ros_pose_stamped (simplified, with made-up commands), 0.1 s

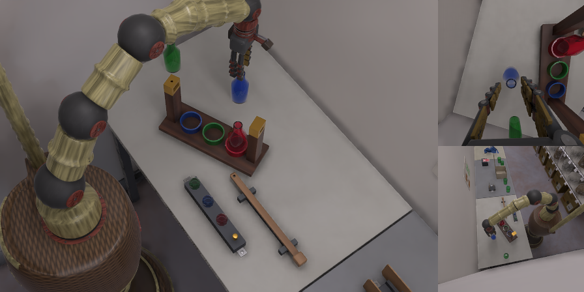R 650 315 171, -1 -1 -100, -76 -65 1, 49. Base. Camera 178 -769 1756, 17 46 -87, 95 -33 1
pose: {position: {x: 0.6503, y: 0.3152, z: 0.1711}, orientation: {x: 0.908, y: -0.419, z: -0.001, w: 0.005}}
gripper: {position: 0.0492}
base: {forward: 0.0000, left: 0.0000, turn_left: 0.000}

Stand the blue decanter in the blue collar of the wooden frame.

pose: {position: {x: 0.6503, y: 0.3150, z: 0.1694}, orientation: {x: 0.908, y: -0.419, z: 0.000, w: 0.002}}
base: {forward: 0.0003, left: -0.0001, turn_left: 0.000}
